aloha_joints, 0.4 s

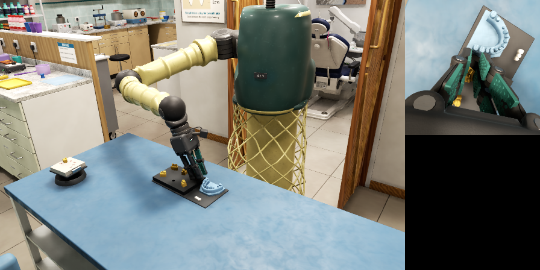R joints 74 40 102 98 88 75 151, 784 -71 46, 4 35 -94, 99 -11 0, 15. Torso joints 683. Camera 1625 325 611, -83 -37 -42, -39 92 -4
[1.290, 0.699, 1.787, 1.706, 1.533, 1.313, 2.638, 0.13, 0.683]

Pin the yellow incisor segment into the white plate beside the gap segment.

[1.334, 0.707, 1.809, 1.716, 1.572, 1.358, 2.647, 0.10, 0.682]
